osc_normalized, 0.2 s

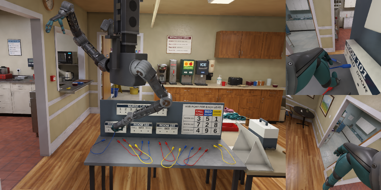R 470 -252 955, 0 0 -100, 100 0 0, 96, tips 15 -12 123, 21 106 124, 4 106 125, -13 107 122. L 25 -88 108, -28 -42 -86, -84 55 0, 15, tips 17 -26 107, 17 -68 108, 6 -44 74, -10 -40 66. Base. Camera 1171 1367 812, -70 -69 -19, -71 71 3

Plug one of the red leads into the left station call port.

[0.000, 0.000, 0.000, 0.000, 0.000, 0.000, -1.00, 0.000, 0.000, 0.000, 0.000, 0.000, 0.000, 0.000, 0.000, 0.000, 0.000, 0.000, 0.000, 0.018, 0.146, -0.011, -0.004, -0.011, 0.210, 0.69, 0.000, 0.000, 0.000, 0.000, 0.000, 0.000, 0.000, 0.000, 0.000, 0.000, 0.000, 0.000, 0.000, 0.000, 0.000]
